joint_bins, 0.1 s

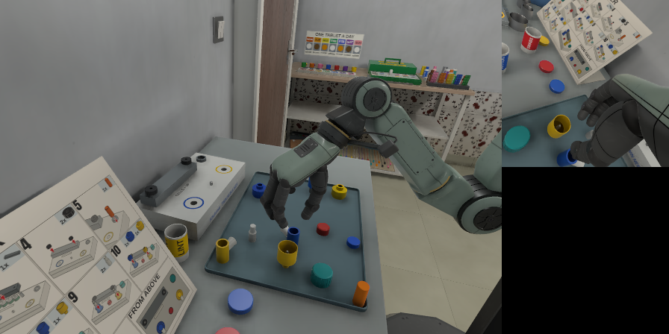R joints -2 7 127 14 -99 -18, 545 81 915, 1 -1 -100, 90 44 0, 36, tips 19 28 149, 31 84 150, 8 83 149, -13 49 80. Torso joints 620. Base. Camera 581 572 1291, 10 -87 -49, -99 -13 4

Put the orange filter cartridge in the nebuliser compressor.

126 123 133 138 124 116 80 128 128 128 128 128 128 128 128 128 128 128 128 128 128 128 128
